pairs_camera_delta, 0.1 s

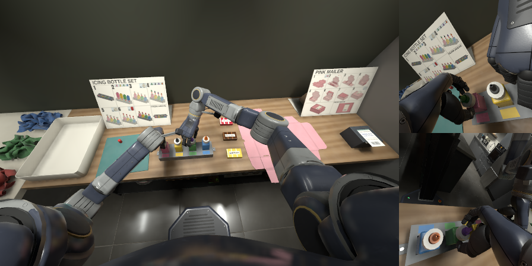R -40 39 695, 0 57 82, -54 69 -48, 41, tips 15 19 124, 24 75 125, 6 75 125, -10 40 66, -22 39 59. L -190 49 688, -1 58 82, 33 77 -54, 40, tips 15 -19 124, 24 -74 126, 6 -74 125, -10 -40 66, -21 -39 60. Base. Camera 710, 0 -57 -82

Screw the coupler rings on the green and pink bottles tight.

R: position x=+1 y=+0 z=+0 rotation rx=-0.1 ry=+0.3 rz=+0.4 grip=-10 thumb thumb_x=+0 thumb_y=+5 thumb_z=+0 index index_x=+0 index_y=-5 index_z=+0 middle middle_x=+0 middle_y=-5 middle_z=+0 ring ring_x=+0 ring_y=+0 ring_z=-1 little little_x=+0 little_y=+0 little_z=+0 | L: position x=+0 y=+0 z=+0 rotation rx=-0.1 ry=+0.3 rz=+0.4 grip=-10 thumb thumb_x=+0 thumb_y=-5 thumb_z=+0 index index_x=+0 index_y=+6 index_z=+0 middle middle_x=+0 middle_y=+5 middle_z=+0 little little_x=-1 little_y=+0 little_z=+0 | base forward=+0 left=+0 turn_left=+0.0
